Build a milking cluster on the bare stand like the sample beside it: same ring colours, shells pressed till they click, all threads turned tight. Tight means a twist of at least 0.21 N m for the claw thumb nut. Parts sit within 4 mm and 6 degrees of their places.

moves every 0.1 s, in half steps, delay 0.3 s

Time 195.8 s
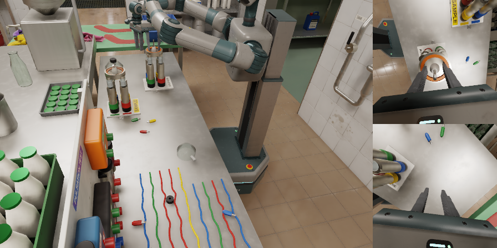C539 R424680673500600500432500573041e495613721 L455661623500600500403500478050e486603544

hold
hold
L502508498
L502500498500500500490e502496502
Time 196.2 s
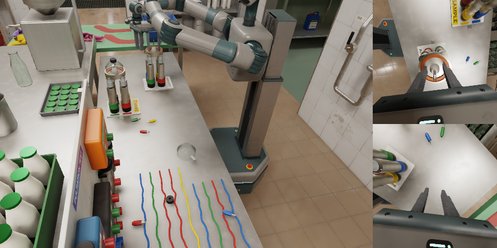C539 R425680673500600500432500573041e495613721 L455661623500600500403500478050e486603544

L502498498
hold
hold
L505492497
L503480496
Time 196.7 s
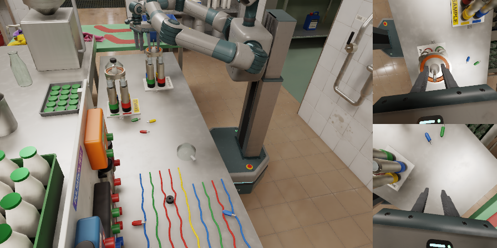C539 R424680673500600500432500573041e495613721 L455661623500600500403500478040e486602544

L503460496
L502428498
L505398495
L512388472
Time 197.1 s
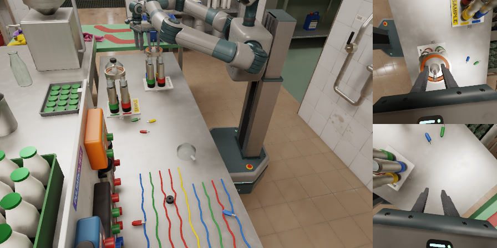C539 R424680673500600500432500573041e495613721 L455659623500600500403500478040e487601544

L522400441500504500500e518448459
L532448400500506500500e510472406
L542500370500510500540e504502366
L548540350500510500540e503528342
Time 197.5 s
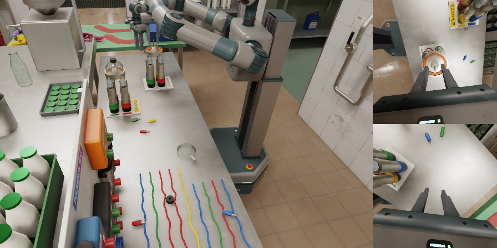C539 R424680673500600500432500573041e495613721 L456645622500600500403500478040e489593543

L551560345500510500540e510542335
L554566343500510498535e520546337
L555566344500510498500
L556566342498512498500
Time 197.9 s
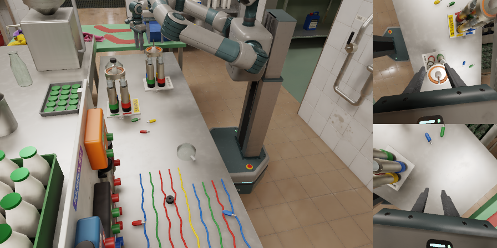C539 R424680672500600500432500573041e495613721 L462645599499600500401499483088e491594520

L554566341498512498500
L554568341498512498500
L553568343498510498500e570560355
L553566343498510498500e581558359
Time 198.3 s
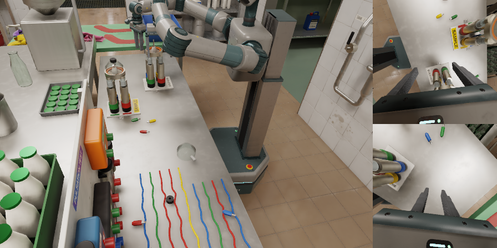C539 R424680673500600500432500573041e495613721 L470654577499600500401499488114e497602494

L553564343500510500500e594556364
L553566343500512500500e606560368
L554566343500512500500e617560374
L554566343498510498500
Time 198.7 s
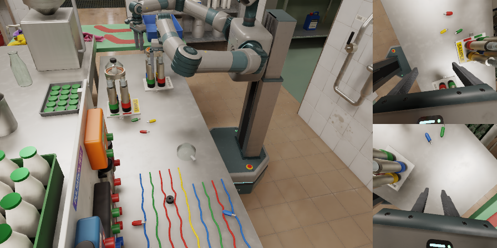C539 R424680672500600500432500573041e495613721 L477665552500600500400500494114e509611471

L551564345498510500500
L553564345498510500500
L553564345498510500500
L553564345498510500500
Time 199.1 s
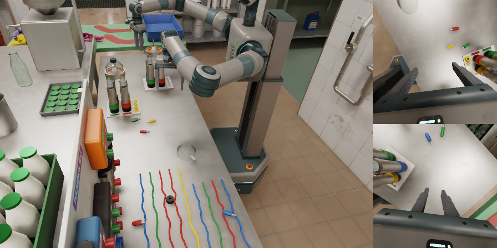C539 R424680672500600500432500573041e495613721 L486677524500600501400500501114e529620451

L553564345498512500500
L551564345498512500500
L551562347498510500500
L549560357498510500500
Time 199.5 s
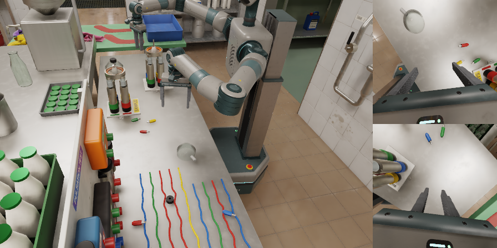C539 R424679672500600500432500573041e495613721 L493686503500600501400500506114e553628438

L545554368498508500500
L538546389498508500500
L530536408
L523526433500504500500
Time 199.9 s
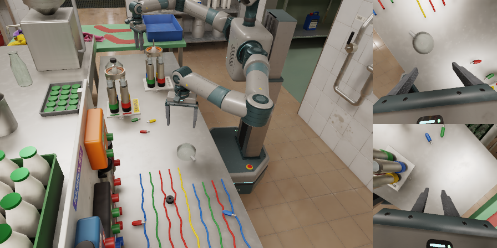C539 R425679672500600500432500573041e495613721 L501697479500600501401500512114e575632432

L517518454500504502500
L511508474
hold
L503500496498500500500
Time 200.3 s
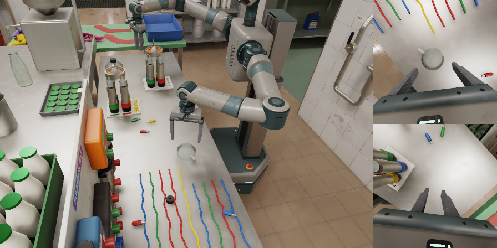C539 R424679672500600500432500573041e495613721 L506703464500600501401500516114e585633432

hold
L502498502
hold
L502504502
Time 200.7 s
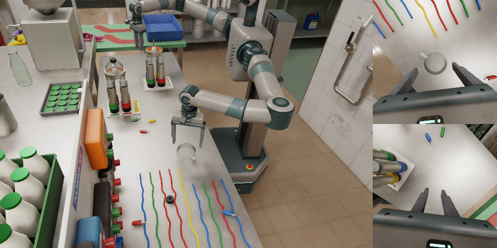C539 R424680672500600500432500573041e494613721 L507704461500600500401500517114e586633431

L500518502
L500536502
L500554502
L502560502
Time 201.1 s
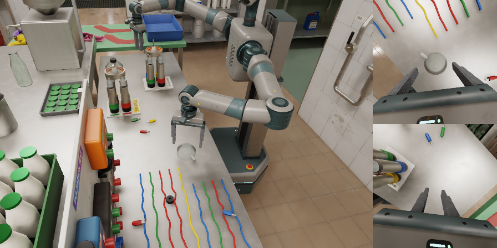C539 R425679672500600500432500573041e494613721 L507705462500600500401500516114e586633431

L502558502
L502548502
L502536502
L502522502
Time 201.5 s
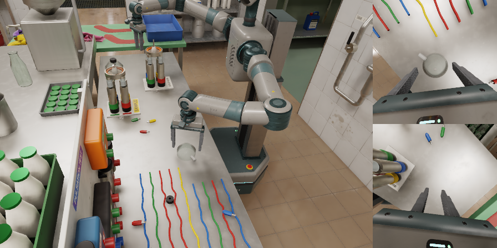C539 R424680672500600500432500573041e495613721 L506713462500600500401500517114e585634432

hold
hold
hold
hold
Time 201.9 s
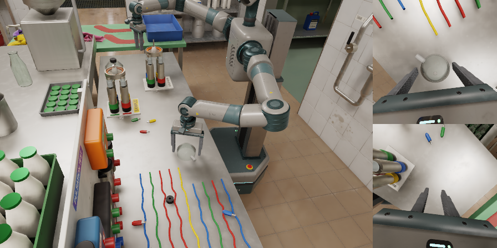C539 R424680672500600500432500573041e495613721 L506719462500600500401500516114e584635432

hold
hold
L499498504
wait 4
L502496500500500500472
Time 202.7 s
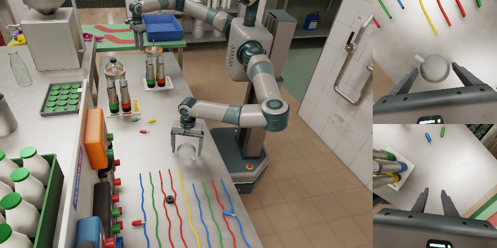C539 R424680672500600500432500573041e495613721 L506719462500600500401500516114e584635432

hold
hold
hold
L502488502
L502472502
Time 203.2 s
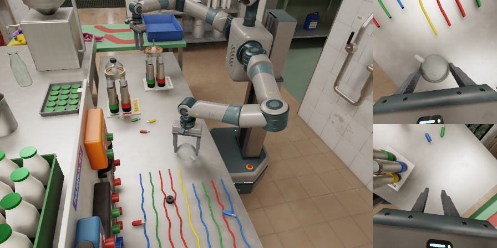C539 R424680672500600500432500573041e495613721 L506719462500600500401500516091e584635432

L501442504
L499408506
L495376524
Re497502495 L487356546e467478502
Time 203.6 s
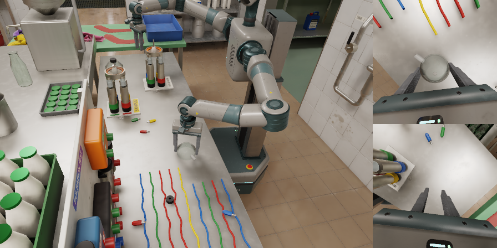C539 R424680672500600500432500573041e495613721 L506714462500600500401500516091e584635432

L480362571500492500500
L475384587500478500500
L473410597500456500500
L473438595500436498500
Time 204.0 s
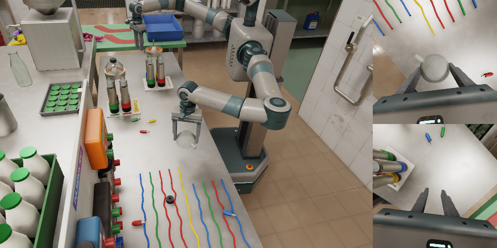C539 R425679672500600500432500573041e495613721 L504696468500600500401500516091e582632432

L469448606500422498500
L463448625500418500500e378468531
L457442646500418500500e357460545
L454438658500418500500e348452557
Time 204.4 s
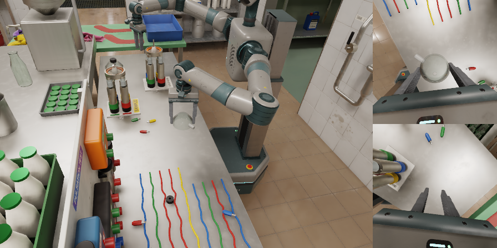C539 R424680672500600500432500573041e495613721 L499683485500600500402500480091e568629434

L451438664502418500500e342446575
L451438664502418500500e349442584
L451436664502420500500e352438599
L453436664502420500500e362434607
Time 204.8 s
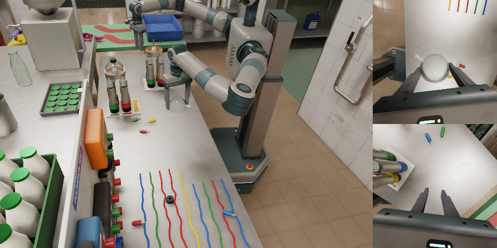C539 R424680672500600500432500573041e495613721 L492674506500600499417500444091e544621442

L451436664500420500500
L452436662500418502500
L452438662500418502500
L454438662502420502500
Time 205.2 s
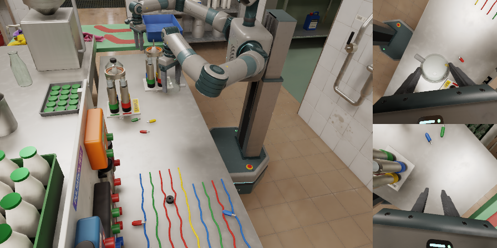C539 R424680672500600500432500573041e495613721 L482663536501600500454500411091e522611458

L452438662502420502500e420428645
L452436662502420502500e431428651
L452436662502420502500e443430656
L452436662502420502500e454434660
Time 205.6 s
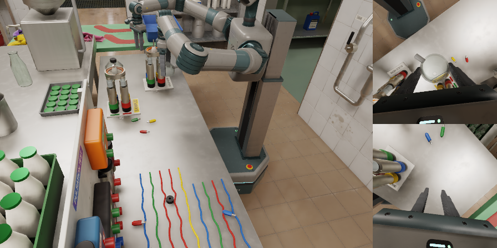C539 R424680672500600500432500573041e495613721 L474654561500600499497499400091e505599480

L452438660502420502500e463440664
L452438658502420502500e475446666
L457444642502422502500e486454654
L465454615502422502500e495464629
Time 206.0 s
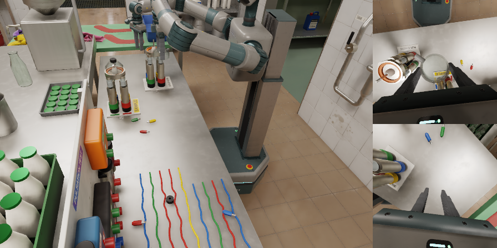C539 R424680673500600500432500573041e495613721 L467645584501600499535499406091e497588506

L475466587502426502500e501472600
L481476564502430502500e503478576
L482486558502444502500
L478494569
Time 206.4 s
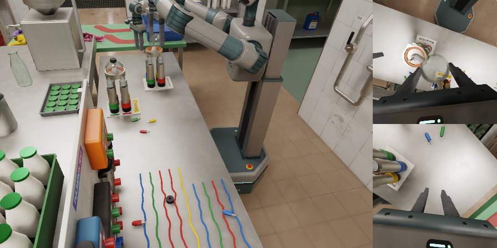C539 R424680673500600500432500573041e495613721 L461637605501600499571499429091e496580528

L477510575
L480530571500494500500
L485548554
L491556533
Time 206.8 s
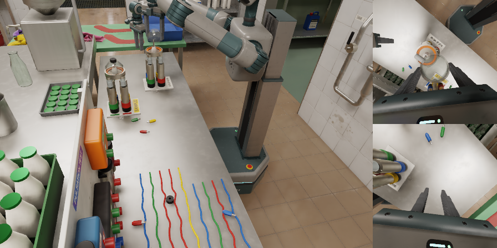C539 R424680672500600500432500573041e495613721 L457636616500600500586500449091e496579541

L497554516
L499548506
L502538502e491520502
L502528500e496514499
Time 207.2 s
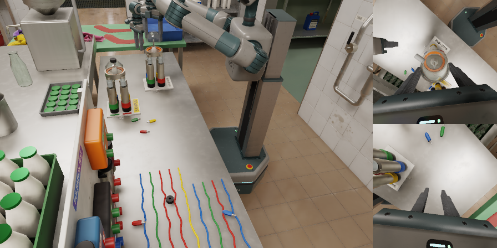C539 R424680673500600500432500573041e495613721 L455645623500600500586499450091e493584548

L502518498
hold
hold
hold
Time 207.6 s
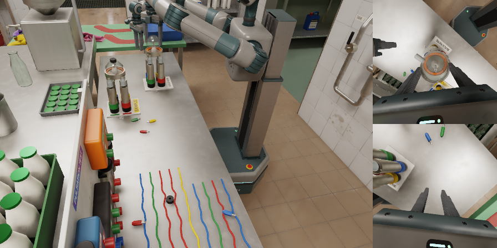C539 R424680673500600500432500573041e495613721 L455650624500600500586500450091e492587547

hold
hold
hold
L505498497
L505498495
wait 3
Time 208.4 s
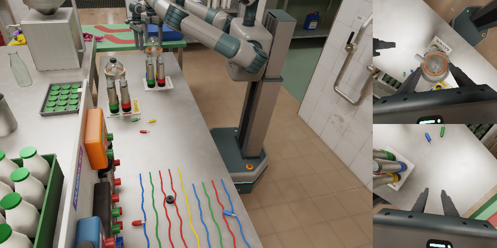C539 R424680673500600500432500573041e495613721 L455651624500600500586499449091e492587547

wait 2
L503500496
L503504496
L501508496
L503510496
L502510498
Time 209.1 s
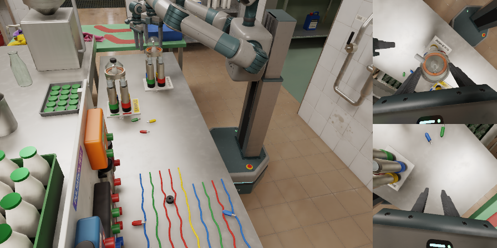C539 R424680673500600500432500573041e495613721 L455651623500600500586500450091e492587547

L502510498
L502512498
L503512496
L503512496
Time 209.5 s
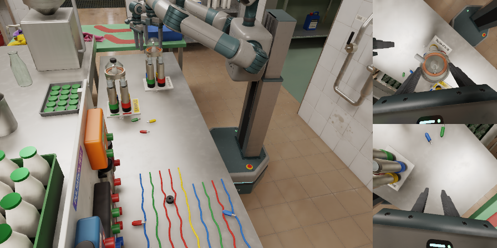C539 R424680673500600500432500573041e495613721 L455653623500600500586499450091e492588546

L503510496
L502510498
L502510498
L502510498
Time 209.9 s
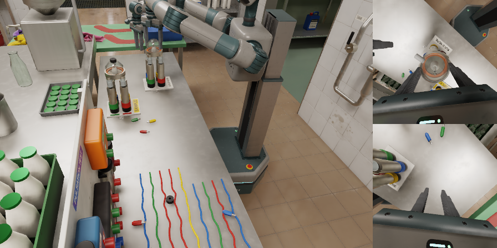C539 R424680673500600500432500573041e495613721 L455655623500600500586499450091e491589546

L502508498
hold
hold
hold
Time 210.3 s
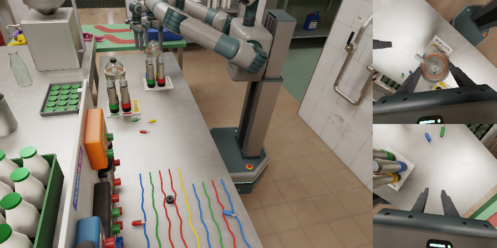C539 R424680673500600500432500573041e495613721 L455657623500600500586499450091e491590546

hold
L504498499500500500512
L504494499
L504482499
L502462498
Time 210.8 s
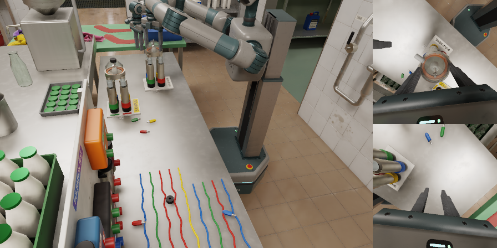C539 R424680673500600500432500573041e495613721 L455657623500600500586500450092e491590546

L502428498
L504396493e524454513
L507380465
L514388429
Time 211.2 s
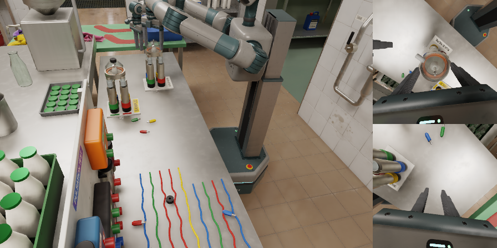C539 R424680673500600500432500573041e495613721 L455651623500600500586500450103e492588546

L518436387
L525490356500500500460e512490360
L526534338500500500460e510510339
L527552332500500500460e515522334
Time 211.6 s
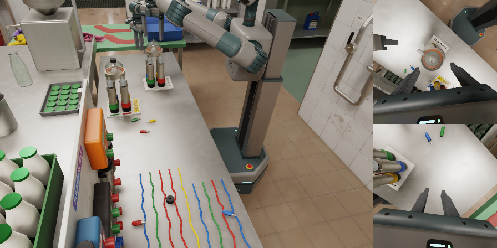C539 R425680673500600500432500573041e495613721 L456636615500600500586500449103e496579540

L529558334500500500481e522532337
L531560335e529540343
L531560335e536546348
L529560332e543550354
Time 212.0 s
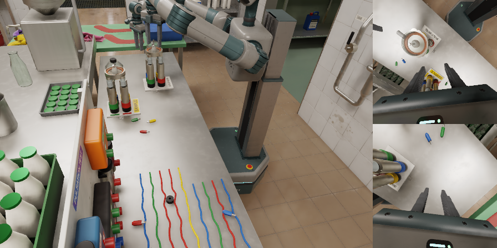C539 R424680672500600500432500573041e495613721 L460642589499600500586501449055e498581513

L529558332e553552358
L529560332e562552363
L529560332
L529560332
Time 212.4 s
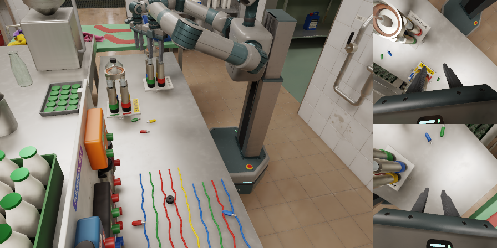C539 R424680673500600500432500573041e495613721 L464652563499600500586501450054e506588488

L529560334
L529558334
L529560334e591560400
L529558334e596558409
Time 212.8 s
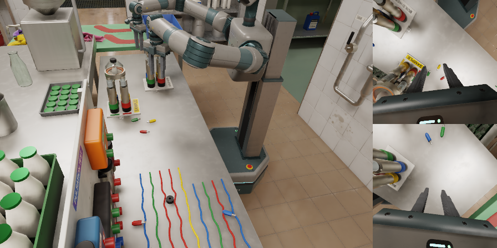C539 R424680672500600500432500573041e495613721 L468662536499600500586501449054e518597466

L529560334e598558417
L529560334e598560426
L529560334e596558436
L527558334e592556445
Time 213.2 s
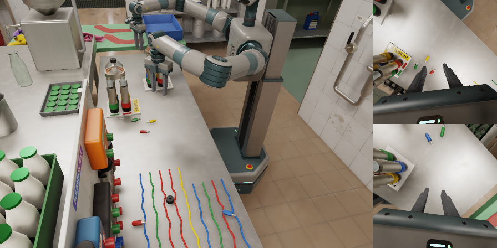C539 R424680672500600500432500573041e495613721 L472672510499600501586501450054e534607450

L527558334498500500500e591550453
L529560334e583548461
L528558336e578540469
L528560336
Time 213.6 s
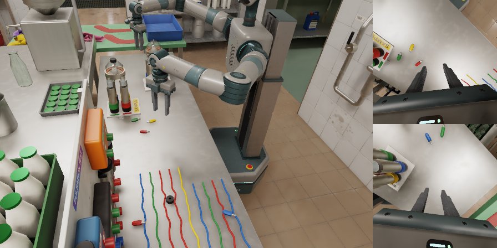C539 R424680672500600500432500573041e495613721 L477683480500600501586501449054e550616440

L528558336
L529560334
L529558334
L527558334
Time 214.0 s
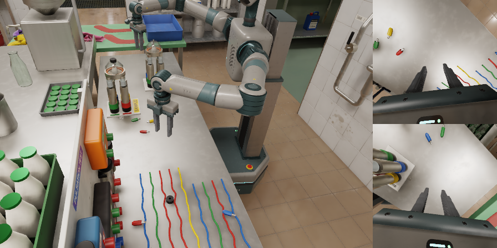C539 R424680672500600500432500573041e495613721 L481693454500600501586500449054e563623435

L526558336e513516496
L526558338e502512498
L524554346e487508502
L524548360
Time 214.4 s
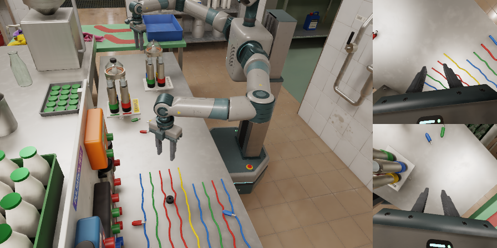C539 R424679672500600500432500573041e495613721 L484701430500600501586500449054e570628433

L519540382
L515532403
L510522429
L505514452
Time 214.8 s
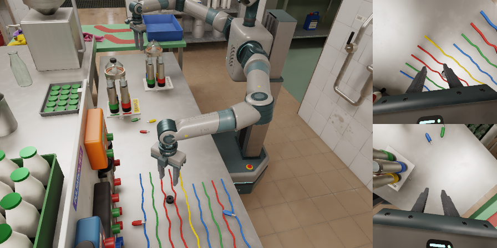C539 R424680672500600500432500573041e495613721 L489711405500600501586500449054e568629434

L503506474
hold
hold
hold
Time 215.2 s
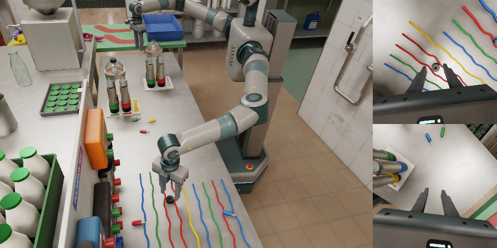C539 R424680672500600500432500573041e495613721 L490714397500600500586500449054e565631434

L502496500
hold
L502500500
L500510502
L500520502
L500526502
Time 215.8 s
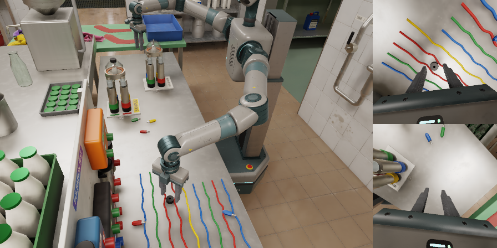C539 R424679672500600500432500573041e495613721 L490714396500600500586500449054e565631434

L500526502
L500520502
L500512502
hold
